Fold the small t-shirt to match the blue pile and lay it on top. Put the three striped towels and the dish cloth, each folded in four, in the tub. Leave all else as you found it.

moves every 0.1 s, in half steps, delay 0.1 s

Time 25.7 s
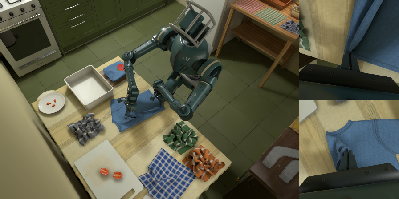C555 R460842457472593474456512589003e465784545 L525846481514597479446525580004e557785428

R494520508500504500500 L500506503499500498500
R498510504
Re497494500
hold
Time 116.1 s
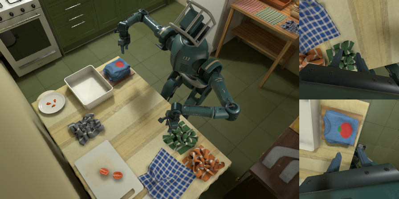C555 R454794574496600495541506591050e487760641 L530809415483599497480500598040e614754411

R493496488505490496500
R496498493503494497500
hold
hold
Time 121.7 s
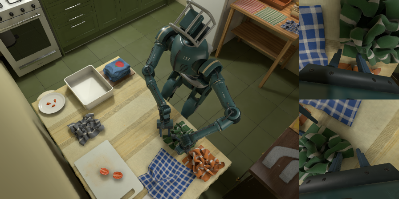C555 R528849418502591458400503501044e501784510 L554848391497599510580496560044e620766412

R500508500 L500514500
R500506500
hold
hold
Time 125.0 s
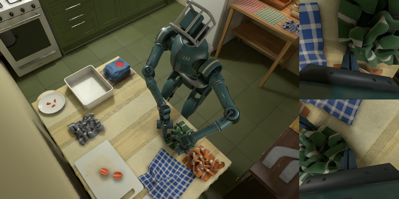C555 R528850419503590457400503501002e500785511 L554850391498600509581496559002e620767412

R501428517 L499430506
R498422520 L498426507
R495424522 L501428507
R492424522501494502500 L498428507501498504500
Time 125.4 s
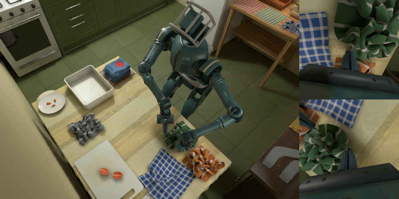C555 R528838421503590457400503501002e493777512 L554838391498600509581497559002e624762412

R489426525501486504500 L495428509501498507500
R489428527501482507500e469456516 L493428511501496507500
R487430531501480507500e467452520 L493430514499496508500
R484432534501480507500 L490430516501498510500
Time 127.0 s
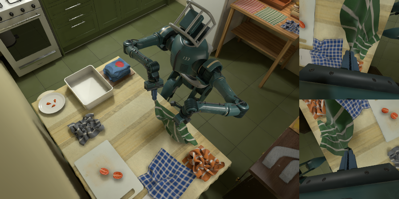C555 R508779450505592460411486456002e468747535 L540780407477597505576515564002e624751413

R442458533501486507500 L446456526498500507500
R439468536499488506500 L443466529497498505500
R433476535498490507500 L439474530495498507500e455472499
R432484533498494507500 L436482527495498507500
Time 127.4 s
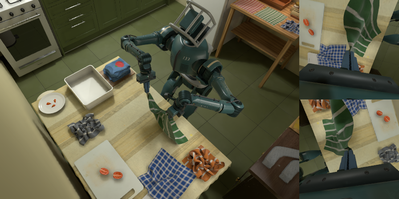C555 R496770457505592461417482448002e464745543 L529770413472596504575519564002e614746412

R428488532497498505500 L434484524497498505500
R426492527498502504500e483500545 L433488519497500505500
R424492524498502504500 L430490519497500505500
R424492521497502505500 L429490518497498505500
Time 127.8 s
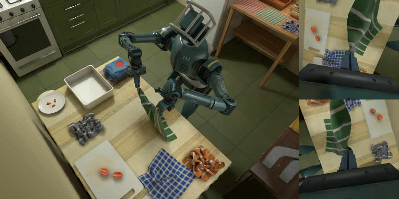C555 R480767464502591459419478446002e459746553 L515767419469595501573523564002e603741412

R421494521497502505500 L428492516495498504500
R420496520498502504500 L426494517495500504500
R422496518497502503500 L428494516497498505500e440482516
R431498514497502503500 L435496512497498505500
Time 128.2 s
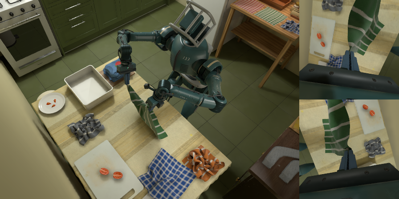C555 R464766469498590457419474448002e457747560 L500765423466594498572527564002e589738414

R444498510498502504500 L445498509
R457498507498502504500 L458500506497500503500
R468500506 L470500504
R483500504 L484498503
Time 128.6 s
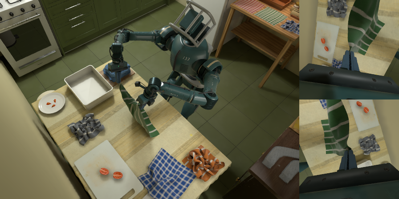C555 R451765472496590456419471449002e456748564 L488764425464593497571529564002e579735417

hold
hold
hold
hold
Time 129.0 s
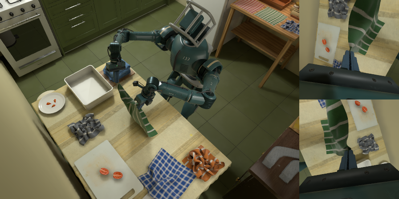C555 R449765472496589456419471450002e456748564 L486764425464593496571530564002e577735418

hold
hold
hold
hold
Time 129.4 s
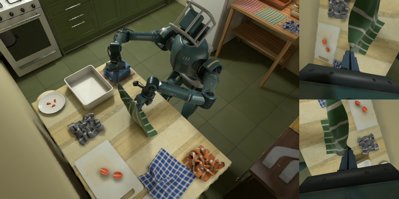C555 R449765472496589456419471450002e456748564 L486764425464593496571530564002e577735418

hold
hold
R494486499495502504500 L498488494497498505500
R489472499492504509500 L497472487493498511500
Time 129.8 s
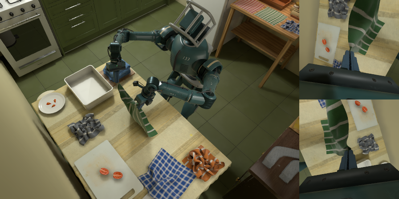C555 R449765472495589455419471450002e456748564 L486764425464593496571530564002e577735418

R482458497490506513500 L495458481489498515500
R478450495487506516500e504474507 L489450478487496516500
R475448492487506516500 L486448477487494516500
R474446491487508516500 L482448478486494517500
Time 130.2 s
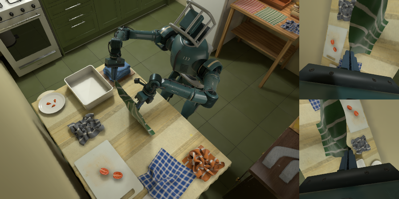C555 R445756471485585449420459456002e456745566 L484755421454588488565542563002e579733418

R474448485489508515500 L479448478487496516500e499478511
R475452482491506510500 L478450479492498512500
R477458482492504509500 L479458481492498509500
R480464485494502508500 L480466485494498508500
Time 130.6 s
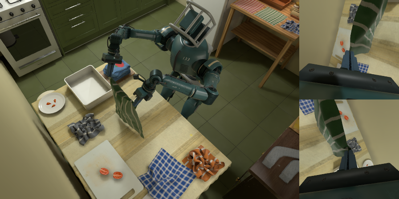C555 R440745468475579444422449463002e458741564 L480744417446582480559553561002e579729420

R484474487495502507500 L483474488495498507500
R490482491 L488480492
R495490494 L493490495497500503500
L499496498498500501500
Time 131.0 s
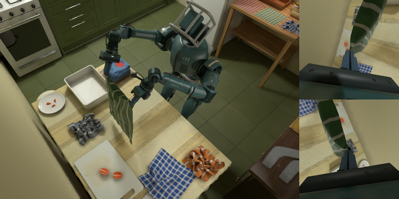C555 R437740466471576442424445465002e459738561 L477739415444579477556557560002e576727422

R502500499498500501500
hold
hold
hold
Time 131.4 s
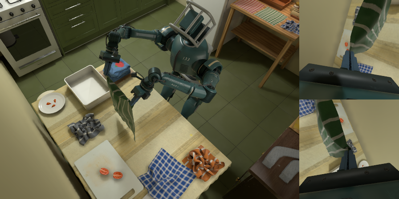C555 R437740466471576442424444466002e459738561 L477739415443579477556558560002e576727422

hold
hold
hold
hold
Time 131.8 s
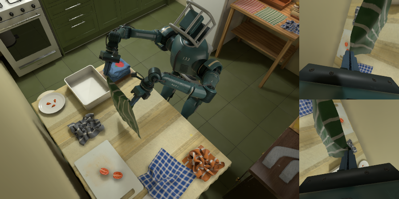C555 R437740466471576442424445466002e459738561 L477739415443579477556558560002e576727422

hold
hold
hold
hold
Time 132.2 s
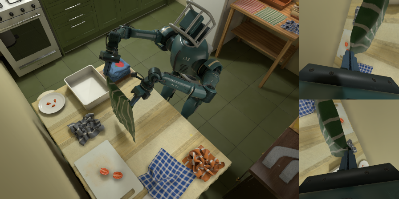C555 R437740466471576442424445466002e459738561 L477739415443579477556558560002e576727422

hold
hold
hold
hold
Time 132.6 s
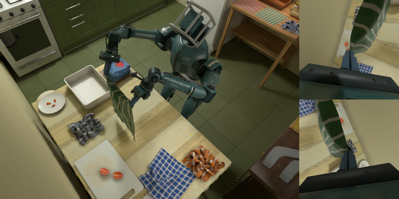C555 R437740466471576442424445466002e459738561 L477739415443579477556558560002e576727422

hold
hold
hold
hold
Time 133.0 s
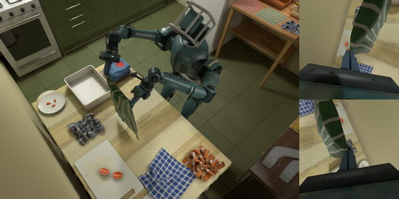C555 R437740466471576442424445466002e459738561 L477739415443579477556558560002e576727422

hold
hold
hold
hold
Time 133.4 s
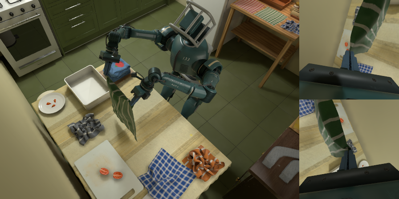C555 R437740466471576442424445466002e459738561 L477739415443579477556558560002e576727422

hold
hold
hold
hold
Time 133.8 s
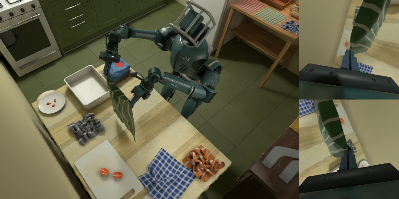C555 R437740466471576442424445466002e459738561 L477739415443579477556558560002e576727422

hold
hold
hold
hold
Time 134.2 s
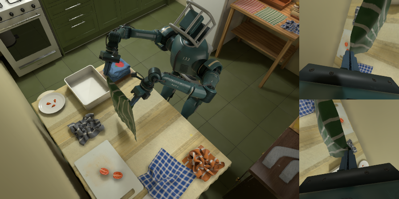C555 R437740466471576442424445466002e459738561 L477739415443579477556558560002e576727422

hold
hold
hold
hold
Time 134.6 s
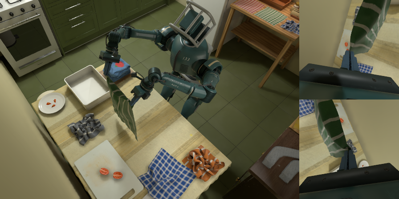C555 R437740466471576442424445466002e459738561 L477739415443579477556558560002e576727422

hold
hold
hold
hold
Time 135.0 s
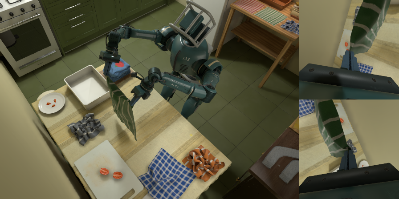C555 R437740466471576442424445466002e459738561 L477739415443579477556558560002e576727422

hold
hold
hold
R497516505502500499500 L503516497502500499500
R495532509503500497500 L509534495502500496500
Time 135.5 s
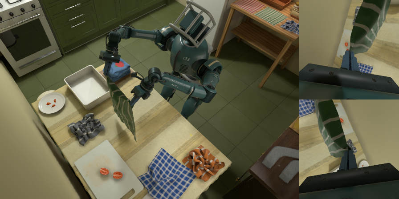C555 R437740466471576442424445466002e459738561 L477739415443579477556558560002e576727422

R506544516505498493500 L518546503503502495500
R520546525506496492500e489518530 L527548517506502492500
R537544532506496492500 L537542529508502491500
R545538535506496492500 L545538535508502491500
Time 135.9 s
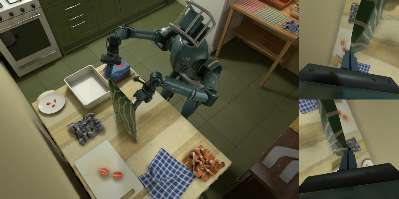C555 R438748469475579444423449463002e457742565 L480747416446582479558554561002e579731419

R545540535508496491500 L545538535506502492500e534510487
R542540535506496492500 L544540534506502492500e531508490
R542542535506496492500 L542542535508504491500e528510490
R541542534506496492500 L541542534508504491500
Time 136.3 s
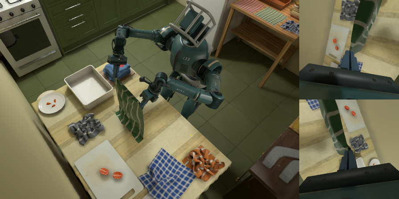C555 R448757476481582447421455459002e455746572 L489756423451586484562547562002e586733416

R542542532508496491500 L541544534508502491500
R542544532508496491500 L542542532508502491500
R541542534506496492500 L544542534508502491500
R541542534506496492500 L542542535506502492500
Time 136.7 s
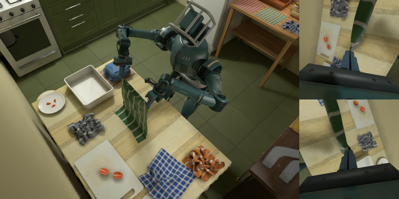C555 R458767484488586451420463454002e455750578 L499766431457590491567539563002e592736414

R542542535508496491500 L542542535506502492500
R544542534508496491500e500512526 L542540535508502491500
R542542535506496492500e502510527 L542540532508502491500e522508498
R541542534506496492500e502512524 L542542532507504489500
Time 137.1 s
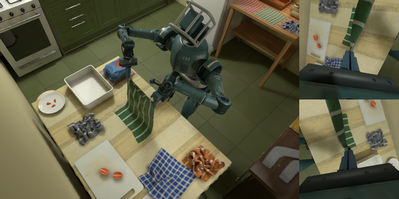C555 R467776491495589455419470450002e454754584 L509775438462593496570532564002e597740412

R544542534508496491500 L542540535508504491500
R544540534508496491500 L542540535506502492500
R542540535506496492500 L544540534506502492500
R542540535506496492500 L545540535508502491500
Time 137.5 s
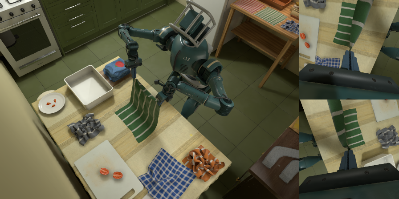C555 R476785498501591459419477447002e455757589 L518784445468595500573524564002e601742412

R544540534508496491500 L544540537508502491500
R544540534508496491500 L544540537508502491500
R542540535508494491500 L544538534509504490500
R544540537508494488500 L545540535508504488500e514508498
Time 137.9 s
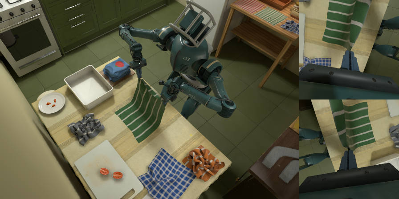C555 R485794506508593464419485443002e455761594 L527793453474596506575516564002e605746411

R545538535508494488500 L544538534508504488500
R544538534509496490500 L542536535509502490500
R538534531508496491500 L540534532508502491500
R533528527506496492500 L533528527506502492500
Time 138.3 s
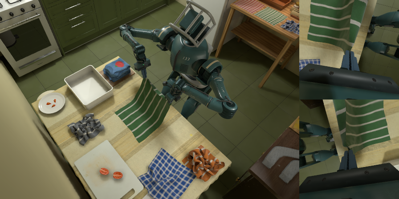C555 R494801512516594469420494440002e456764597 L535800459482598512577507563002e608749411

R525520521505496493500 L524520519505502493500
R517514514503498495500 L519514513505502493500
R508508506 L511508507
hold
